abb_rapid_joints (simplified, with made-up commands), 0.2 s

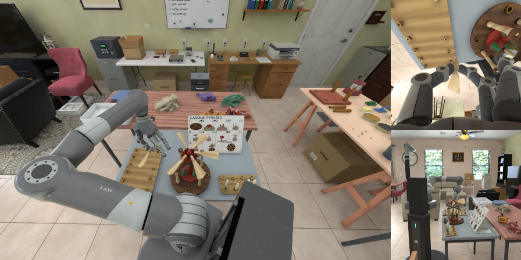R joints -25 71 -96 109 19 125 35, 440 -217 245, -14 18 -97, -96 -28 8, 5, tips 0 -15 175, 30 95 176, 0 14 177, -30 95 176. Torso joints 750. Base. Head -61 44. Camera -20 85 863, 35 -62 -70, -87 -49 0
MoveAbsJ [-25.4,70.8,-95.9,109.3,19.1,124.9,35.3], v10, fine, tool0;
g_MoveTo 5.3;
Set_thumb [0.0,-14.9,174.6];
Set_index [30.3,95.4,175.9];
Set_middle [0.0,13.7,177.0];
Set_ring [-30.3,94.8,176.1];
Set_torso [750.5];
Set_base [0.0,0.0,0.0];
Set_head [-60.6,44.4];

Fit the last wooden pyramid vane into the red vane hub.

MoveAbsJ [-23.3,70.1,-99.0,112.5,16.1,129.2,40.3], v200, fine, tool0;
g_MoveTo 0.0;
Set_thumb [0.0,7.7,162.8];
Set_index [30.3,95.3,176.0];
Set_middle [0.0,-21.2,157.1];
Set_ring [-30.3,95.2,175.9];
Set_torso [751.4];
